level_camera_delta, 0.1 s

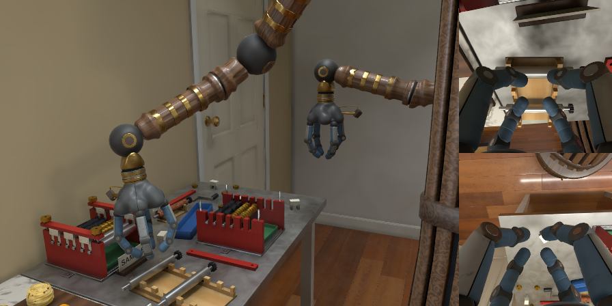R 327 328 1337, 1 100 0, -97 1 -26, 31, tips 0 -25 178, 26 0 179, 0 26 178, -26 0 179. L -216 459 901, 15 98 -10, -17 13 98, 49, tips 0 38 177, 30 0 176, 0 -30 176, -30 0 176. Base. Camera 1309, -1 23 97, 100 3 0

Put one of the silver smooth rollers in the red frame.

R500500500t500500500i500500500m500500500r500500500 L500513500500500501496t500499500i502500500m500498500r499500500
